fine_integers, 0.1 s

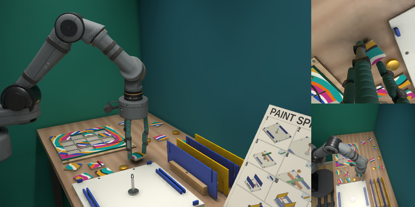R 549 -154 37, -2 8 -100, 23 -97 -8, 57. Base. Camera 138 -1195 522, 42 87 -27, 89 -45 -5
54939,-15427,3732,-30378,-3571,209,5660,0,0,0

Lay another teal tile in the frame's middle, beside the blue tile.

53532,-13133,5632,-29768,-7121,356,5469,0,-8,0
